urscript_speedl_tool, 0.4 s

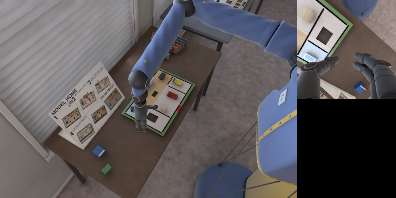R -31 1154 635, 1 100 -5, 3 -5 -100, 42, tips 0 -33 176, 15 32 178, -15 32 178. Base. Camera 1285, 1 82 57, 100 -1 0

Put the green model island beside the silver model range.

speedl(in_tool([-0.188, 0.203, 0.008, 0.07, 0.02, -0.77]), a=5)
rq_move(185)
set_thumb([0.000, 0.000, 0.000])
set_index([0.000, 0.000, 0.000])
set_middle([0.000, 0.000, 0.000])
set_base([0.000, 0.000, 0.000])
